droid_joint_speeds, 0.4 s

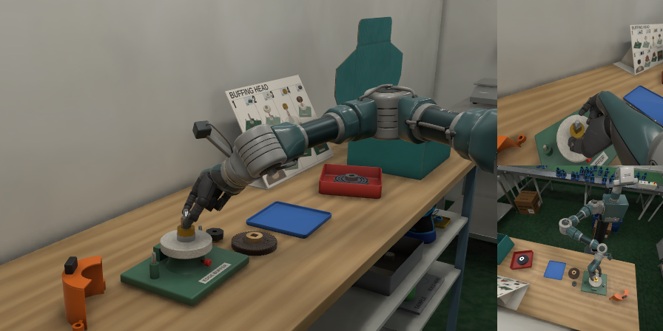R joints 90 45 -95 106 -141 82 -41, 645 -151 125, 49 29 -83, 50 -87 -1, 29, tips 14 16 124, 15 77 125, 7 43 74, -10 40 66, -21 39 59. Torso joints 664. Base. Camera 160 743 538, 36 -89 -29, -93 -38 1

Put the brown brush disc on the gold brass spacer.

[0.13, 0.38, 0.09, 0.22, 0.14, -0.04, -0.24, 0.69, 0.000, 0.000, 0.000, 0.000, 0.000, 0.000, 0.000, 0.000, 0.000, 0.000, 0.003, 0.000, 0.000, 0.000, 0.000, 0.001, 0.000, 0.000, 0.000]
